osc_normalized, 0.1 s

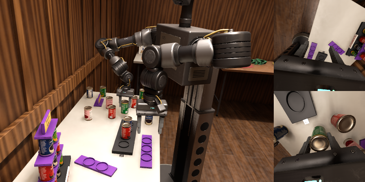R 291 -233 92, 0 0 -100, 86 -50 0, 52. L 400 400 297, 0 0 -100, 95 -30 0, 69. Base. Camera 725 1064 750, -34 -86 -37, -94 35 6

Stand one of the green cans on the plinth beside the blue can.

[0.011, 0.147, 0.010, 0.000, 0.000, 0.000, 0.24, 0.000, 0.000, 0.000, 0.000, 0.000, 0.000, -0.25, 0.000, 0.000, 0.000]
